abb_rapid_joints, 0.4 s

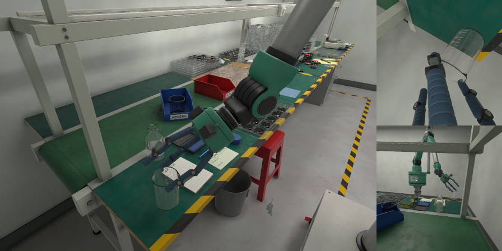R joints -45 32 38 86 -20 -32 100, 631 680 155, 43 70 -57, -30 -48 -82, 80. Torso joints 189. Camera 324 921 521, 56 -64 -52, -75 -66 -1
MoveAbsJ [-45.1,32.1,38.1,85.9,-20.2,-32.1,100.0], vmax, fine, tool0;
g_MoveTo 80.5;
Set_torso [188.6];

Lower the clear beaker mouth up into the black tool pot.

MoveAbsJ [-40.0,26.8,38.7,90.1,-16.7,-31.2,98.6], vmax, fine, tool0;
g_MoveTo 77.3;
